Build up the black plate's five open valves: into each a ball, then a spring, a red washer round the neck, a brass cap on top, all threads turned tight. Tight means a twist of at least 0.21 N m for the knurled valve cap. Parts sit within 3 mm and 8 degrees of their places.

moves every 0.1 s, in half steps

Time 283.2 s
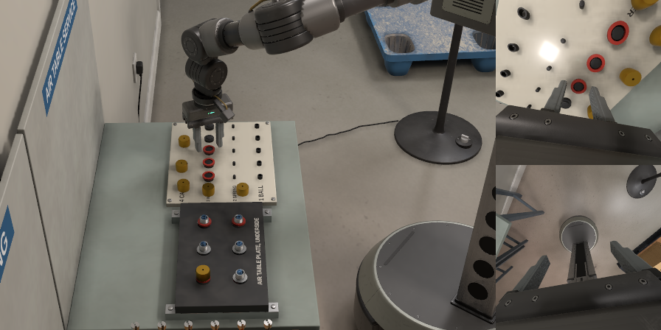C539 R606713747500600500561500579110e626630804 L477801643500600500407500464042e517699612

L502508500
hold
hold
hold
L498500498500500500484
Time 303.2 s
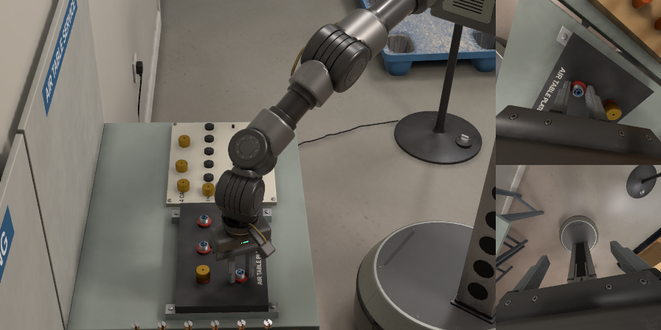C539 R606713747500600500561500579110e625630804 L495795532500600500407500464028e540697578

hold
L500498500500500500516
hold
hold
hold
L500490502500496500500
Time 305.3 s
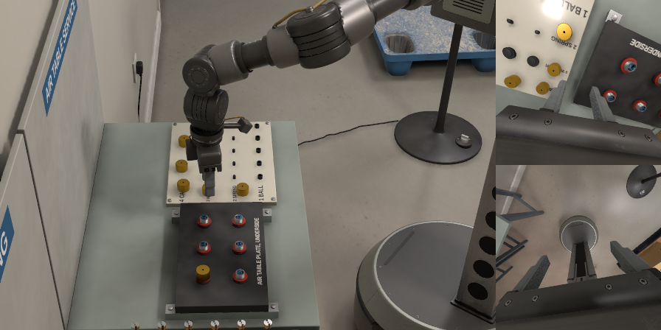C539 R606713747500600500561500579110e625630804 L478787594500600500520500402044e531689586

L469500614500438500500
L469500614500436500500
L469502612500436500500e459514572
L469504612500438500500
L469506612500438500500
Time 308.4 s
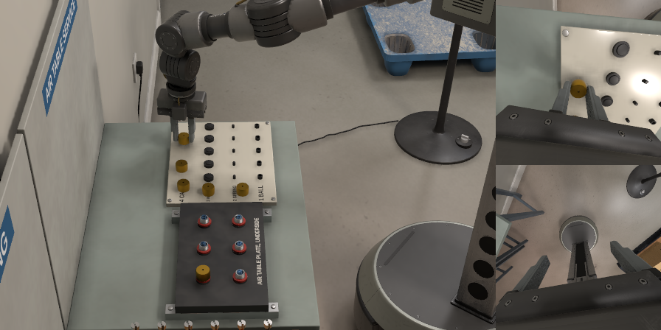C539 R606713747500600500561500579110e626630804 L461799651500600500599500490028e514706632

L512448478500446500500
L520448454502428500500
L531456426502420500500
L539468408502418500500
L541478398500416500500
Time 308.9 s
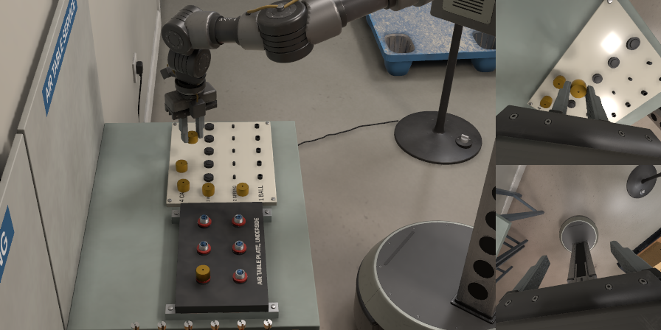C539 R606713747500600500561500579110e626630804 L469788634499600500584501554028e518701610

L543486396500414498500e543474404
L545492396500414498500
L545494398500416500500
L543496396502414500500
L543498398502416500500
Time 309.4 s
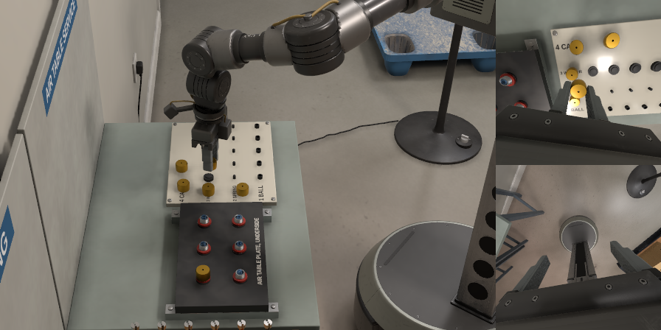C539 R606713747500600500561500579110e626630804 L480786607500600500521500598028e531694587

L543500398500416500500
L543500398500416500500
L543498398500416500500
L541500402500416500500
L535502414500418500500
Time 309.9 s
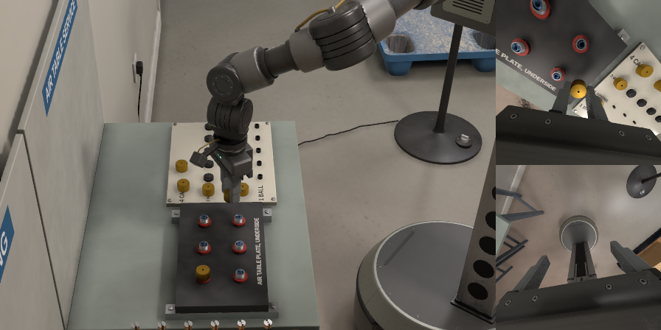C539 R606713747500600500561500579110e626630804 L491786581500600500448500585028e542683574

L527506436500432500500
L516512458500452500500
L510512478500474500500
L504506492500490500500
hold
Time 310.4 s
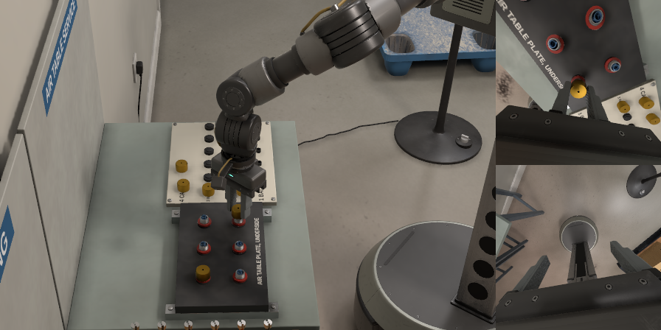C539 R606713747500600500561500579110e626630804 L495788572500600500424500565028e544681572

hold
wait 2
L500504500
L500512500
L502514500
L502512502
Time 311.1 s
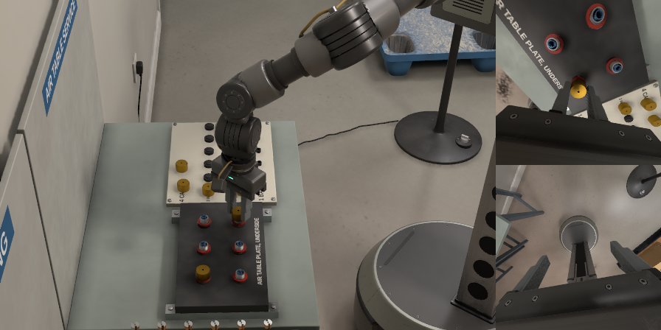C539 R606713747500600500561500579110e626630804 L495790572500600500424500565028e544682573

L500508500
L500506500500502500500
L500502500500522500500
L500502500500548500500
L500502500500580500500
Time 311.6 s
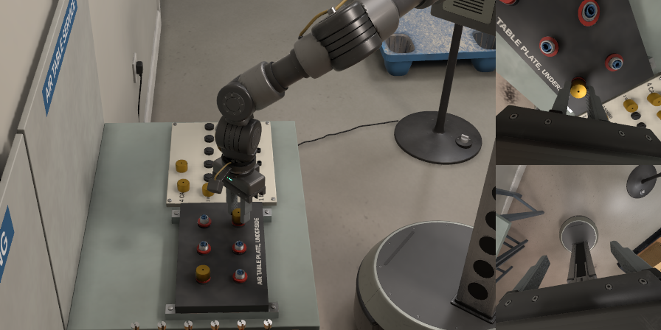C539 R606713747500600500561500579110e626630804 L495792573500600500436500577028e543683573

L500502500500602500500
L500502500500612500500
L500502500500616500500
L500502500500616500500
L500502500500616500500
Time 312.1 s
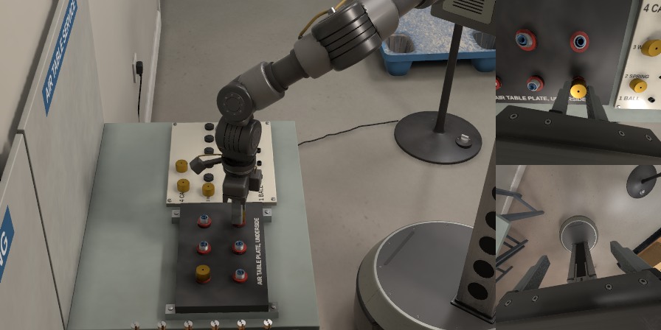C539 R606713747500600500561500579110e626630804 L495792572500600500528500596028e543682573

L500502502500616500500
L500502502500616500500
L500502502500616500500
L500502502500614500500
L500502502500614500500
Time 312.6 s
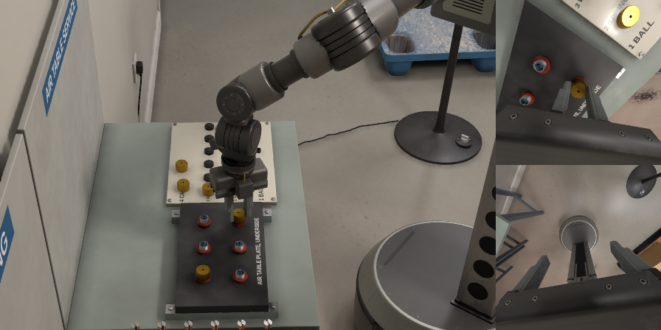C539 R606713747500600500561500579110e626630804 L495792572500600500597500523028e543682573

L500502502500616500500
L502502502500616500500
L502502502500616500500
L502502502500616500500
L502502502500616500500
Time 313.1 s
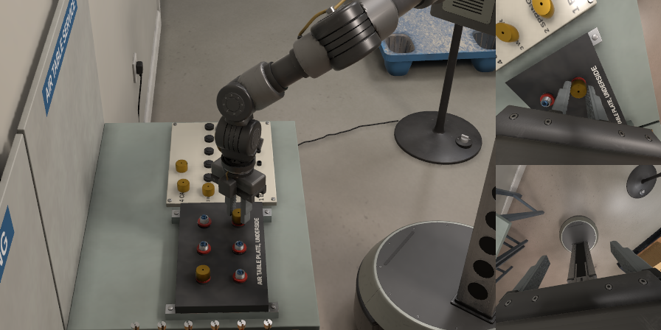C539 R606713747500600500561500579110e626630804 L495792572500600500569500427028e543682573

L502502502500616500500
L502502502500614500500
L502502502500614500500
L502502502500616500500
L502502500500616500500
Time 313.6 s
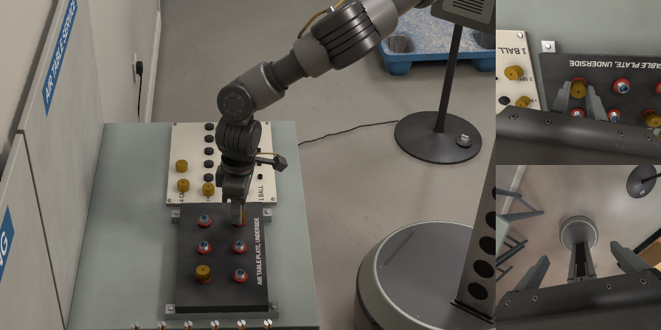C539 R606713747500600500561500579110e626630804 L494792572499600500471500404028e543682573

L502502500500614500500
L502502500498614500500
L502502500498614500500
L502502500500616500500
L502502500500608500500
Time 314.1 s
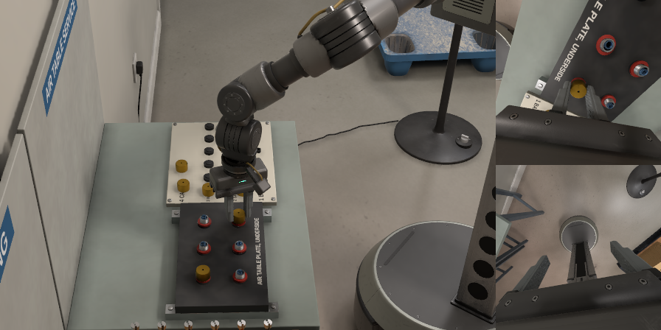C539 R606713747500600500561500579110e626630804 L495792573500600500403500477028e543682573

L502502500500568500500
hold
L500502500500504500500
hold
hold
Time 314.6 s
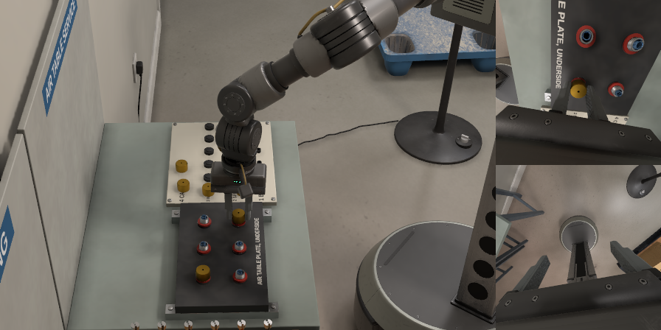C539 R606713747500600500561500579110e626630804 L495792573500600500400500507028e543682573

L500502500500476500510
L500502500500448500508
L500502500500418500500
L500500498500398500500
L502500500500388500500
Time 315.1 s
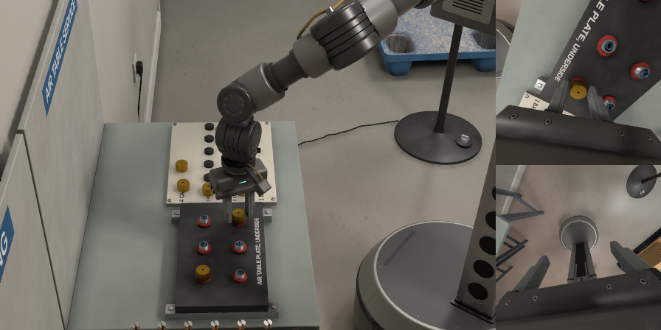C539 R606713747500600500561500579110e626630804 L495792572500600500411500455036e543682573

L502498500500386500500
L500498500500384500500
L500500500500386500500
L500500500500384500500
L500500500500386500500
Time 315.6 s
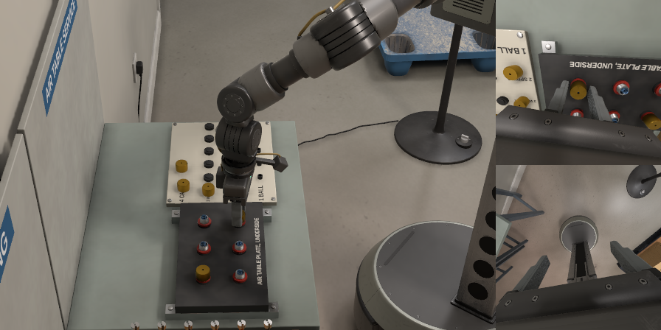C539 R606713747500600500561500579110e626630804 L495792572500600500494500400036e543682573

L500500500500386500500
L500500502500384500500
L500498500500386500500
L500498500500386500500
L500500500500386500500
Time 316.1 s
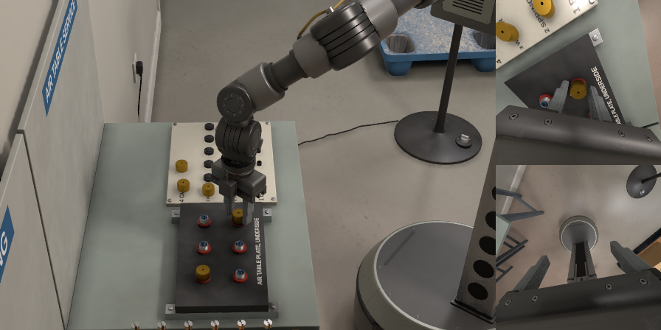C539 R606713747500600500561500579110e626630804 L495792572500600500583500444036e543682573

L502500500500384500500
L502500500500384500500
L500498500500386500500
L500500502500386500500
L500500500500386500500
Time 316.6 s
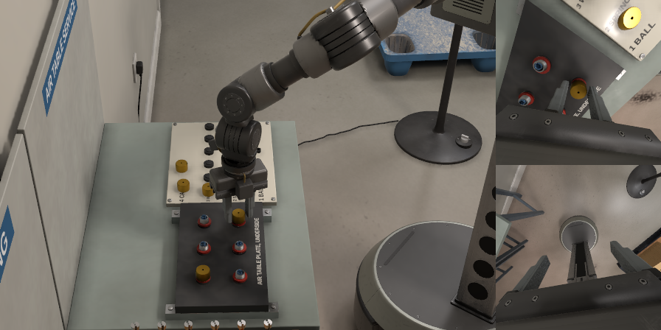C539 R606713747500600500561500579110e626630804 L495792572500600500590500544036e543682573

L502500500500384500500
L500500500500386500500
L500498500500386500500
L500498502500386500500
L500500502500384500500
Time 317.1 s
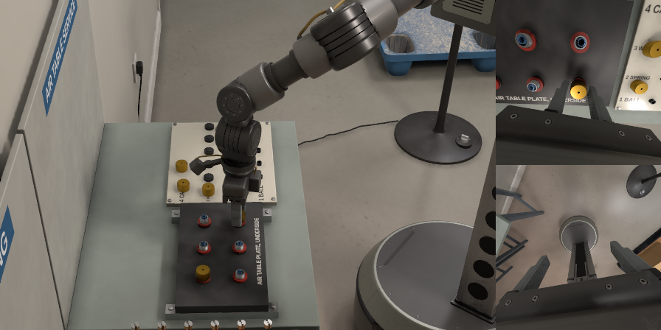C539 R606713747500600500561500579110e626630804 L495792572500600500507500600036e543682573

L500500500502384500500
L502500500500384500500
L500498500500394500500
L500500500500432500500
L500500500500472500500
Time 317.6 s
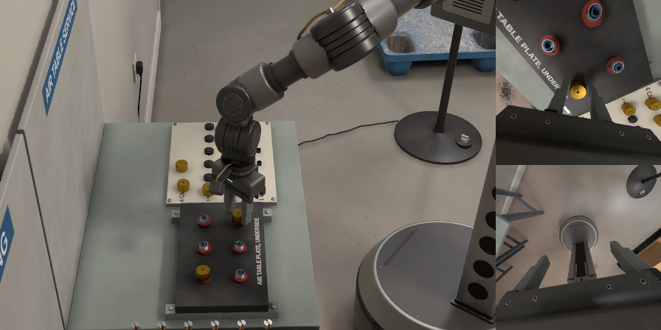C539 R606713747500600500561500579110e626630804 L495792572500600500425500567036e543683573

hold
hold
L502498500500524502485
L502498500500552502500
L500500500500580500500
